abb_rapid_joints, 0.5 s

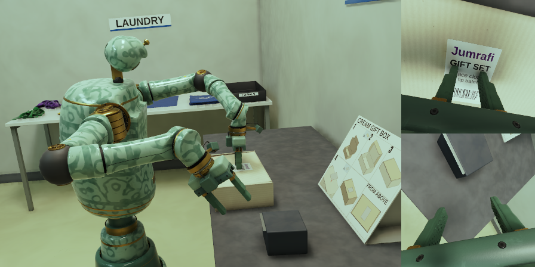R joints 102 104 -94 123 96 -69 -33, 418 -484 183, 57 0 -82, 79 -26 55, 71. L joints 107 8 -112 83 129 -85 95, 479 4 101, -4 -1 -100, -1 -100 1, 33. Torso joints 335. Base. Camera 349 -1406 638, 0 96 -27, 100 -2 -8
T_ROB_R: MoveAbsJ [102.3,103.5,-94.4,122.8,95.9,-69.2,-33.0], vmax, fine, tool0;
T_ROB_R: g_MoveTo 71.1;
T_ROB_L: MoveAbsJ [106.6,7.8,-111.8,83.4,129.3,-84.8,95.1], vmax, fine, tool0;
T_ROB_L: g_MoveTo 33.2;
Set_torso [334.9];
Set_base [0.0,0.0,0.0];

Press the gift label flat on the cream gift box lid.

T_ROB_R: MoveAbsJ [102.3,103.3,-94.4,122.6,95.9,-69.2,-32.9], vmax, fine, tool0;
T_ROB_L: MoveAbsJ [103.3,5.2,-110.3,71.8,130.5,-87.9,86.7], vmax, fine, tool0;
Set_base [0.1,0.0,0.0];
